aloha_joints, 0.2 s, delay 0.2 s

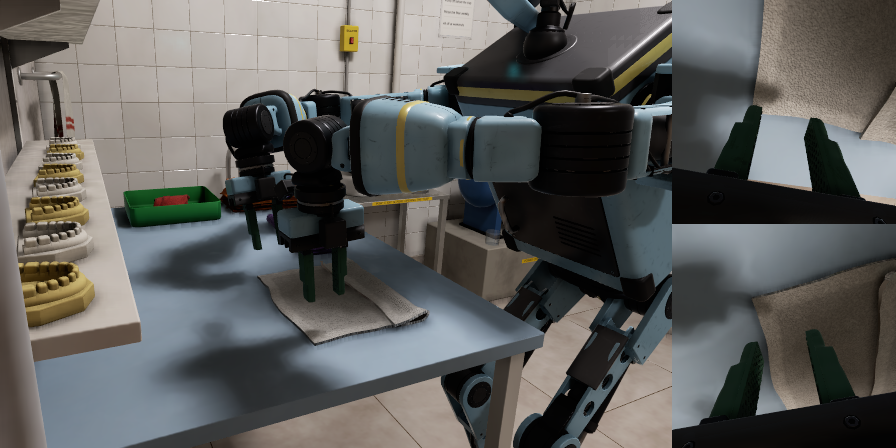R joints 115 35 -85 81 98 -84 -45, 581 -171 836, -8 25 -96, -100 0 9, 36. L joints 120 13 -93 71 -87 88 -33, 582 58 834, -7 0 -100, -100 0 7, 36. Torso joints 339. Base. Camera 885 659 1129, -45 -85 -28, -89 46 3
[2.103, 0.235, -1.630, 1.238, -1.513, 1.540, -0.572, 0.33, 2.000, 0.619, -1.476, 1.419, 1.706, -1.458, -0.782, 0.33, 0.339, 0.000, 0.000, 0.000]

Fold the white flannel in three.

[2.102, 0.236, -1.631, 1.233, -1.528, 1.525, -0.576, 0.33, 1.999, 0.613, -1.476, 1.410, 1.690, -1.446, -0.787, 0.33, 0.339, 0.000, 0.000, 0.000]
